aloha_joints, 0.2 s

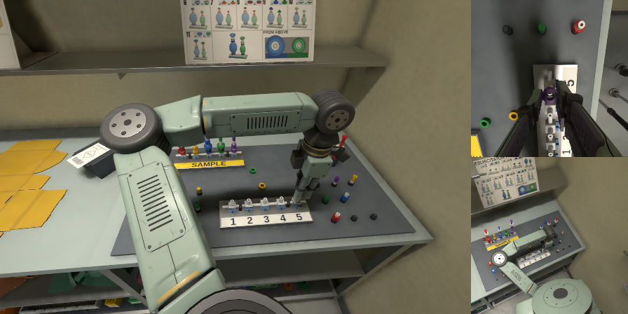R joints -38 106 78 120 70 92 1, 588 -168 101, 0 0 -100, -100 -9 0, 21. Torso joints 560. Base. Camera 239 3 535, 74 3 -67, 4 -100 0
[-0.669, 1.849, 1.365, 2.100, 1.229, 1.601, 0.012, 0.17, 0.560, 0.000, 0.000, 0.000]

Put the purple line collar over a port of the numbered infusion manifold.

[-0.672, 1.845, 1.373, 2.106, 1.232, 1.595, -0.001, 0.14, 0.560, 0.000, 0.000, 0.000]
